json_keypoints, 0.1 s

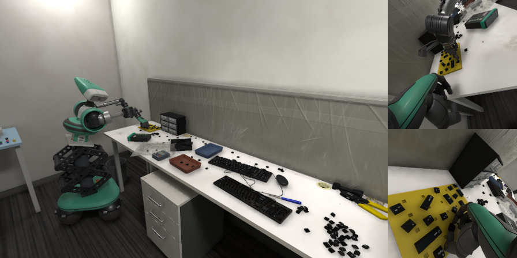R 616 32 5, 0 0 -100, 60 -80 0, 10, tips 18 29 107, 18 64 108, 6 43 74, -10 40 66, -21 39 59. L 549 276 79, 0 -1 -100, -50 87 -1, 10, tips 18 -29 106, 18 -65 108, 6 -43 74, -10 -40 66, -22 -39 60. Base. Camera -160 -1937 702, 55 77 -33, 81 -59 -1
{"right": {"points": [616.4, 32.0, 125.0, 607.5, 44.2, 5.0, 625.4, 20.1, 5.0], "thumb": [17.8, 28.8, 106.6], "index": [17.8, 64.3, 107.7], "middle": [6.5, 43.4, 73.8], "ring": [-9.9, 40.2, 66.1], "little": [-21.5, 39.2, 59.5]}, "left": {"points": [548.9, 277.3, 198.8, 541.2, 289.5, 78.7, 556.4, 263.1, 78.9], "thumb": [17.9, -28.8, 106.5], "index": [18.1, -65.1, 108.1], "middle": [6.4, -43.3, 73.9], "ring": [-9.7, -40.2, 65.7], "little": [-21.6, -38.6, 59.5]}, "base": [0.0, 0.0, 0.000]}

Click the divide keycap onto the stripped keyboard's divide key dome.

{"right": {"points": [616.5, 31.9, 124.5, 608.1, 43.3, 4.5, 624.9, 20.7, 4.5], "thumb": [17.8, 29.9, 106.6], "index": [18.3, 60.4, 107.8], "middle": [6.5, 43.3, 73.1], "ring": [-10.0, 41.0, 65.5], "little": [-21.2, 39.4, 59.5]}, "left": {"points": [548.9, 277.4, 198.9, 541.2, 289.5, 78.8, 556.4, 263.2, 79.0], "thumb": [17.9, -28.6, 106.9], "middle": [6.4, -43.5, 73.3], "ring": [-9.7, -40.3, 65.5], "little": [-21.3, -38.7, 59.0]}, "base": [0.0, -0.1, 0.000]}
